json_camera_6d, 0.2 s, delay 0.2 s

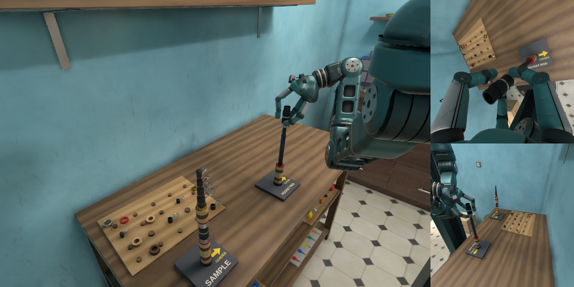R 234 -86 806, -52 77 37, 84 54 4, 27, tips 0 -19 150, 20 11 152, -20 12 152. Base. Camera 625, -3 -87 -49
{"arm": {"position": [0.234, -0.086, 0.806], "rotation": [0.172, -0.330, 0.928, 0.838, 0.544, 0.038], "gripper": 0.027, "thumb": [0.000, -0.019, 0.150], "index": [0.020, 0.011, 0.152], "middle": [-0.020, 0.012, 0.152]}, "base": [0.000, 0.000, 0.000]}

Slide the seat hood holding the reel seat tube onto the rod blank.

{"arm": {"position": [0.235, -0.053, 0.824], "rotation": [0.173, -0.331, 0.928, 0.839, 0.543, 0.038], "gripper": 0.012, "thumb": [0.000, -0.020, 0.150], "index": [0.013, 0.007, 0.150], "middle": [-0.014, 0.008, 0.150]}, "base": [0.000, 0.000, 0.000]}
